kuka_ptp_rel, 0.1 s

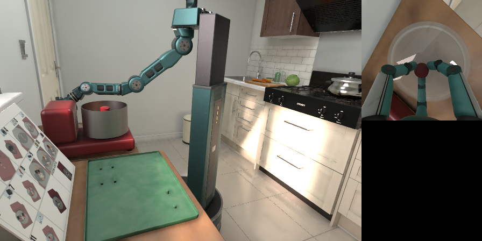R joints -46 44 47 20 -37 151, 519 495 31, 20 23 -95, -41 -86 -30, 26, tips 0 -21 152, 18 11 152, -18 11 152. Torso joints 614. Base. Camera -584 1102 445, 48 -82 -31, -85 -52 4

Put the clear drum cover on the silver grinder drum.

PTP_REL {A1 0.00, A2 -0.16, A3 1.63, A4 -0.61, A5 -1.39, A6 0.77}
GRIP(11.0)
